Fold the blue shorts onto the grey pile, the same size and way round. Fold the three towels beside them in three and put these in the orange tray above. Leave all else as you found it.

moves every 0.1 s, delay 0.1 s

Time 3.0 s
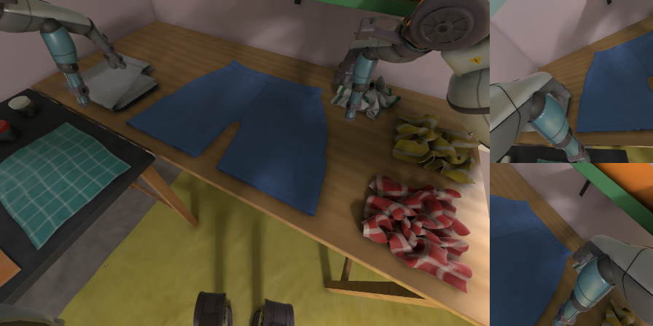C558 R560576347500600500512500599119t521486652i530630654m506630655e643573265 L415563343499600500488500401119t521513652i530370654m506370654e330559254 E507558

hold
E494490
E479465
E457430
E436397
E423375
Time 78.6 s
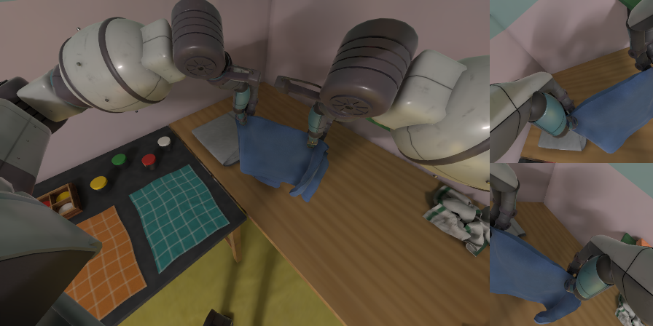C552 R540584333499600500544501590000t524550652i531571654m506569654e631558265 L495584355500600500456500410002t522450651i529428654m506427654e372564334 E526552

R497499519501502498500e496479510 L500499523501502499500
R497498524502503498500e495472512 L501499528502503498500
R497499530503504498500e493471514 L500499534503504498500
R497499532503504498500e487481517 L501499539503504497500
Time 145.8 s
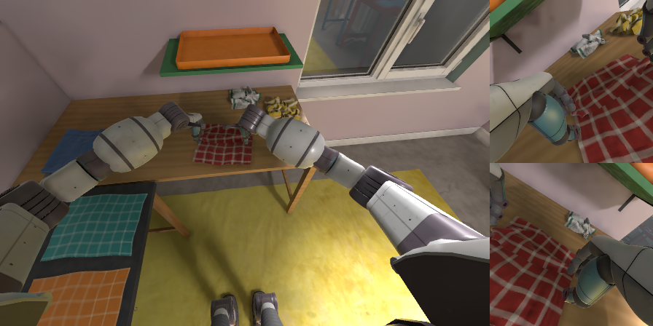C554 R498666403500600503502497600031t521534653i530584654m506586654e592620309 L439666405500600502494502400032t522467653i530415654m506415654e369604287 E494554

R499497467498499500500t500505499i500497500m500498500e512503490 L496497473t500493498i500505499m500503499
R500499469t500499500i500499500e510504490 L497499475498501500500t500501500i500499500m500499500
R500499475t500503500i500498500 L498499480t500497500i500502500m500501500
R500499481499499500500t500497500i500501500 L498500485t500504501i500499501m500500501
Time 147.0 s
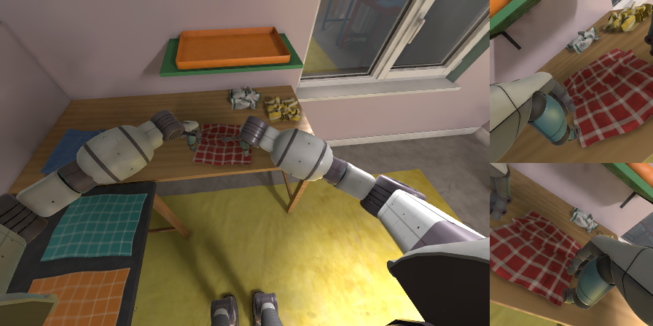C554 R498665386500600500500500600031t521532653i530583654m506584654e598622303 L437665392499600500493500400030t522467653i530417655m506417655e361603278 E494554

R501501530m500501500 L504501524
R501501535500501500500t500499500i500502500 L504502529500499500500t500503500i500497500m500497500
R501500538500501500500i500501500m500501500e487491516 L504502531e517499521
R501500538t500498500i500501500m500502500e486491517 L505501531500499500500t500503501i500497500m500498500e518498521
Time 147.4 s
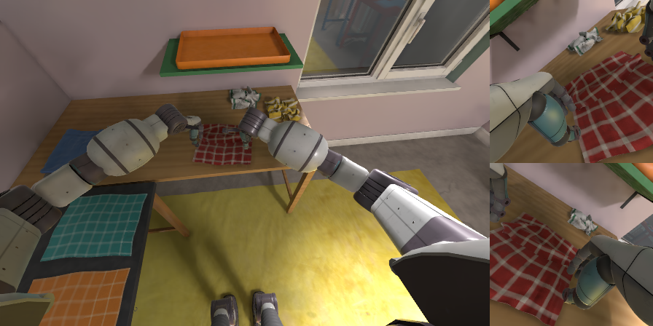C554 R498665399500600500501500600032t521532653i530585654m506585654e594620306 L439665402500600499494499400035t521470653i530414655m506414655e366604283 E494554

R501501536i500501500e486492515 L504502529500499500500e518499520
R501503531500501500500t500498500i500502500m500502500e486494512 L504503526501499500500t500503500i500497500m500497500e517501517
R501502527 L503504523501499500500e515501514
R500501523501501500500t500498500i500502500m500502500 L503503520501499500500e514500512
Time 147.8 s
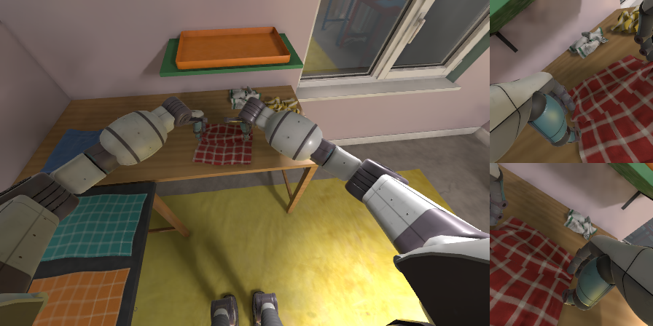C554 R499666412500600499502501600036t521530653i530587654m506587654e588617313 L441666413500600499495499400041t521473653i530411655m506411655e373603292 E494554

R501503519501501500500m500501500 L502505516t500502500i500498500m500498500e512501510
R501506514501501500500 L502508512501499500500e510502507
R500512510 L500512510
R499517507 L500517508
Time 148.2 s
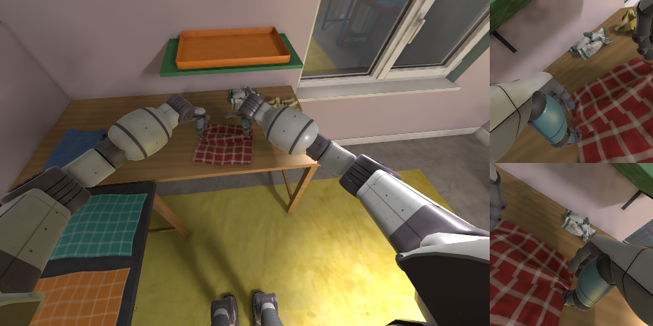C554 R499668419500600499503501600039t521529653i530588654m506588654e584615316 L441669420500600499496499400045t521475653i530409655m506409655e378604296 E494554

R500523505 L500521506
R500525503 L500523503
R501522502 L500520502
R500513501 L500512501
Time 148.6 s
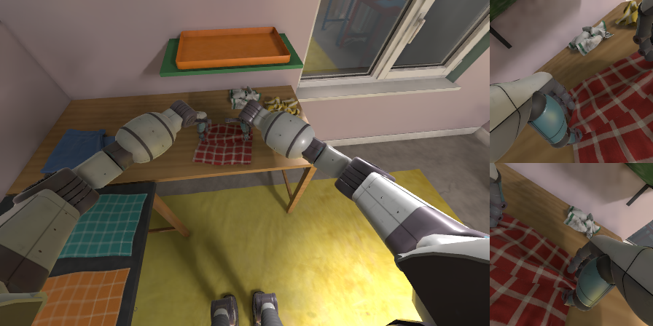C554 R499677421500600499503501600039t521528653i530588654m506588654e582618315 L441677422500600500496500400046t521475653i530409655m506409655e382606297 E494554

L500505500
hold
R500500500
hold
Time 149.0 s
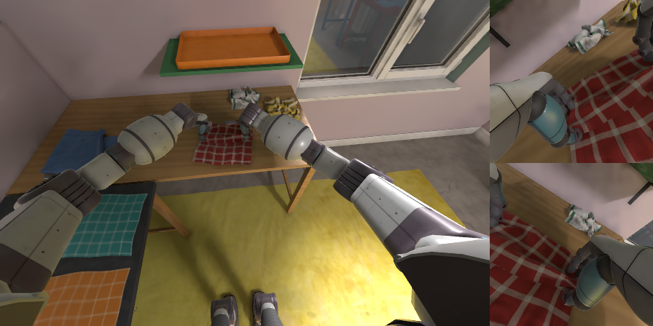C554 R499679422500600500503500600039t521528653i530588654m506588654e581619314 L441679422500600500496500400046t521475653i530409655m506409655e383608297 E494554

hold
hold
R500502500 L499502500
R500506500 L500506500
R500510500 L500511500
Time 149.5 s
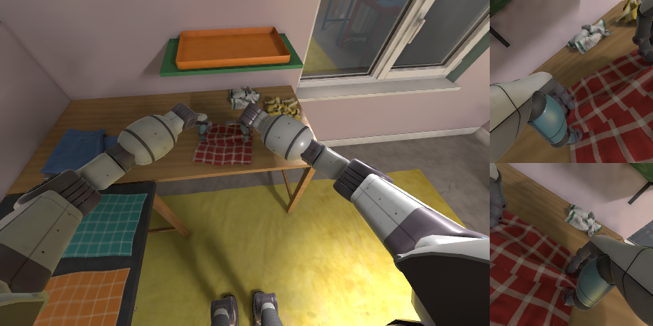C554 R499679422500600500503500600039t521528653i530588654m506588654e581619314 L441679422500600500496500400046t521475653i530409655m506409655e383608297 E494554

R500511500 L500512500
R500509500 L499509500
R500506500 L500505500
L500504499
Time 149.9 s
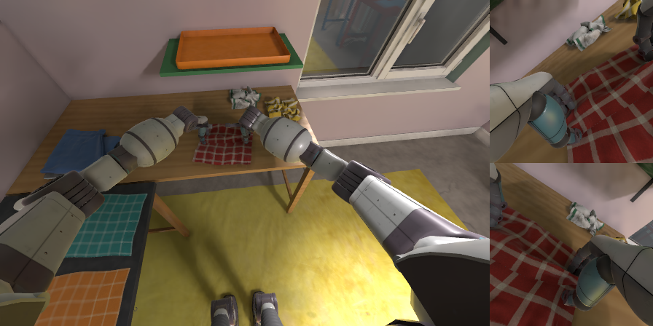C554 R499683422500600500503500600039t521528653i530588654m506588654e580620314 L441683422500600500496500400046t521475653i530409655m506409655e384609296 E494554

R501502500
R500503500
L500503500t501500500
hold
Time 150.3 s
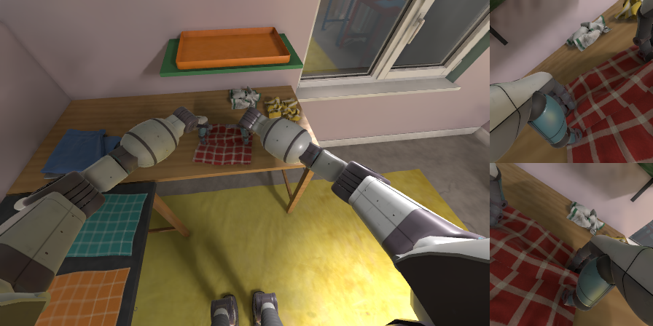C554 R499684422500600500503500600039t521528653i530588654m506588654e579620314 L441683423500600501496501400046t521475653i530409655m506409654e384609297 E494554

Lm500499500
hold
Rm500500501 L500502500
Ri500500501
hold
Rm500501501 Lt500501500i500500499
Rt501498501i500502500m500503501 Lt500503500i500499499m500498501
R500502501t501497501i500503500m500504501 L500502501t500504500i500498500m500496501
R501502503t500499501 L500502502
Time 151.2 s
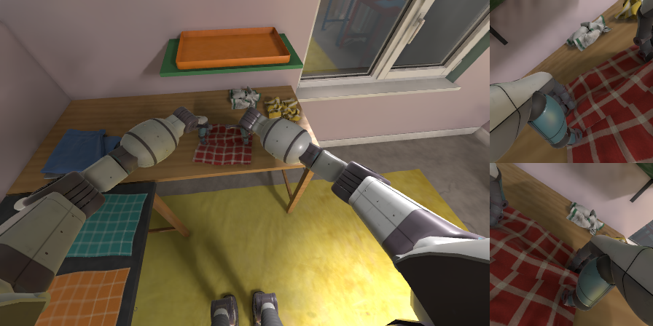C554 R499684422500600500503500600040t521527653i530588655m506588655e579620314 L441683422500600501496501400047t521476653i530408654m506409654e384609297 E494554

R501502504t500497500i500505500m499507501 L501502503t501505500i500496501m500493501
R500502504t500500499i500503500m499504501 L501502503t500502500i500498500m500494501
R500502503t500497499i499505499m500507500 L501502503t500503500i500495500m500492501
R500502503t500499500i500502500m500505500 L500502503t500501500i500497500m500495501
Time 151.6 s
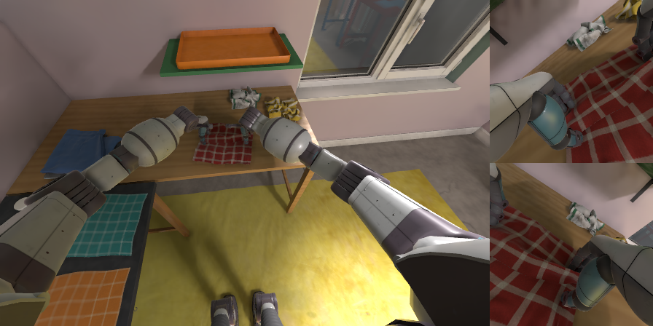C554 R499684423500600500503500600046t521525653i530592655m505591655e579620314 L441683423500600501496501400055t522480653i530405655m506405654e385609297 E494554

R500502503t500496500i500505500m500508500 L500503504t500504500i500496500m500492501
R500501504i500503500 L500503504t500501500i500499500m500494501
R500502504t500494500i500506500m500509500 L500503503t500504500i500496500m500491501
R500502504t500497500i500503500m500505501 L500503503t500502500i500499500m500494501
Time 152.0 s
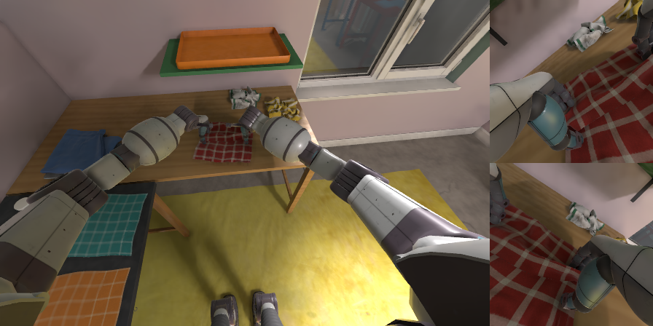C554 R499684424500600500503500600054t521522653i530596655m505597654e578620315 L441683424500600501496501400062t521483653i530401655m506400654e386609298 E494554

R499502503t500495500i500504500m500507501 L500502503t500505500i500496500m500491500
R499502503t500497500i500502500 L500503503t500502500i500499500m500495500
R500502504t500495500i500505500m500508500 L500503503t500504500i500496500m500492500
R500502504t500498500i500501500m501506500 L500502503t500502500i500498500m500496501
